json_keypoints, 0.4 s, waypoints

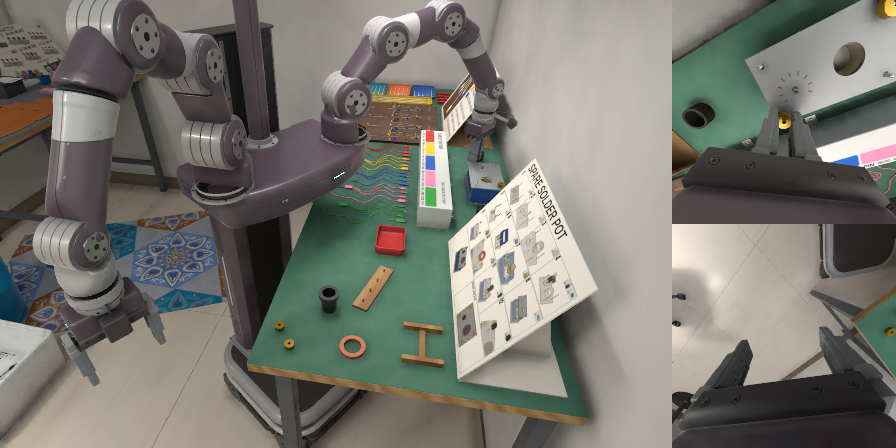R 239 -499 940, 0 0 -100, 0 100 0, 94. L 232 615 889, 0 0 -100, -1 -100 0, 19. Base. Camera 756 -555 1482, -57 58 -58, 71 70 0
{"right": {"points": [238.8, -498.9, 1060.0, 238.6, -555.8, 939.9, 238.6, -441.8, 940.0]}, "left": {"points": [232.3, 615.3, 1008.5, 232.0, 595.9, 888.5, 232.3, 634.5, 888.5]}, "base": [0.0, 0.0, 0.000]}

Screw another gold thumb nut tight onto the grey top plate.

{"right": {"points": [239.2, -499.0, 1059.9, 238.9, -555.8, 939.8, 238.9, -441.8, 940.0]}, "left": {"points": [232.6, 614.6, 1003.7, 232.4, 604.7, 883.7, 232.5, 624.7, 883.7]}, "base": [0.2, 0.0, 0.001]}
